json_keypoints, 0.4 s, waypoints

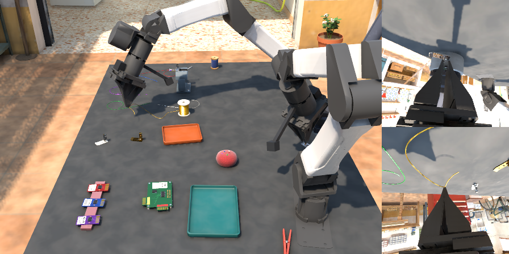R 575 -61 854, 42 37 -83, -65 76 0, 0. L 67 94 864, -40 -41 -82, 71 -71 0, 7. Camera 203 1025 1455, 14 -84 -52, -99 -15 -3
{"right": {"points": [523.9, -105.2, 953.3, 581.4, -68.9, 853.9, 568.4, -53.8, 853.9]}, "left": {"points": [115.2, 143.5, 962.5, 76.3, 84.6, 864.5, 56.9, 103.9, 864.4]}}

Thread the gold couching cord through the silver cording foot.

{"right": {"points": [523.0, -106.5, 956.8, 581.6, -68.7, 858.6, 568.0, -54.0, 858.2]}, "left": {"points": [122.1, 142.9, 969.7, 82.6, 85.2, 871.5, 66.2, 100.6, 871.6]}}
